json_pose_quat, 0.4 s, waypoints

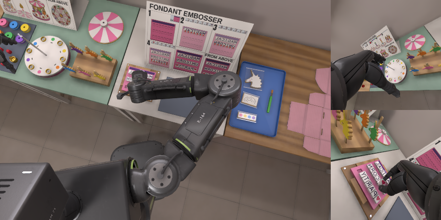R 448 -157 84, -1 0 -100, 100 -2 -1, 8, tips 13 25 104, 13 52 106, 5 38 53, -8 36 47, -18 35 43. L 511 204 350, 0 0 -100, -100 0 0, 81, tips 13 10 103, 18 -89 104, 3 -90 105, -11 -90 102, -24 -88 86. Base. Camera 140 -239 909, 20 -2 -98, -17 -99 -1
{"right": {"position": [0.448, -0.157, 0.084], "rotation": [0.005, -0.713, -0.702, 0.003], "gripper": 0.008, "thumb": [0.013, 0.025, 0.104], "index": [0.013, 0.052, 0.106], "middle": [0.005, 0.038, 0.053], "ring": [-0.008, 0.036, 0.047], "little": [-0.018, 0.035, 0.043]}, "left": {"position": [0.511, 0.204, 0.350], "rotation": [0.000, -0.707, 0.707, 0.001], "gripper": 0.081, "thumb": [0.013, 0.010, 0.103], "index": [0.018, -0.089, 0.104], "middle": [0.003, -0.090, 0.105], "ring": [-0.011, -0.090, 0.102], "little": [-0.024, -0.088, 0.086]}, "base": [0.000, 0.000, 0.000]}

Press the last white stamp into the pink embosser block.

{"right": {"position": [0.463, -0.089, 0.065], "rotation": [0.001, -0.834, -0.552, 0.001], "gripper": 0.000, "thumb": [0.014, 0.038, 0.100], "index": [0.015, 0.038, 0.101], "ring": [-0.008, 0.035, 0.048], "little": [-0.018, 0.034, 0.044]}, "left": {"position": [0.511, 0.205, 0.349], "rotation": [-0.001, -0.707, 0.707, 0.001]}}
